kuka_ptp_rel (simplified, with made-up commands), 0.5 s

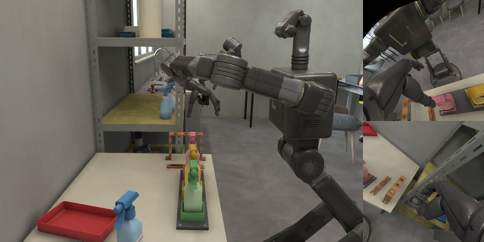R joints 93 68 -49 136 86 -104 63, 341 -256 340, 0 0 -100, 100 0 0, 27, tips 15 26 125, 24 68 125, 7 68 125, -10 40 66, -22 39 59. L joints 111 18 -101 77 146 -107 -107, 386 70 286, -7 5 -100, 98 17 -6, 96, tips 15 10 123, 24 -102 125, 6 -103 126, -10 -41 64, -22 -40 57. Torso joints 292. Base. Camera 443 1217 564, 2 -96 -26, -100 -3 0

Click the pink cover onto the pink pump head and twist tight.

R: PTP_REL {A1 0.06, A2 -0.07, A3 0.01, A4 0.05, A5 0.04, A6 -0.08, A7 0.10}
R: GRIP(27.1)
L: PTP_REL {A1 0.10, A2 0.63, A3 0.31, A4 1.06, A5 0.05, A6 0.19, A7 0.52}
L: SET_index({index_x 0.1, index_y -2.6, index_z -0.2})
L: SET_ring({ring_x 0.0, ring_y 0.4, ring_z 1.2})
L: SET_little({little_x 0.9, little_y -0.1, little_z 1.1})
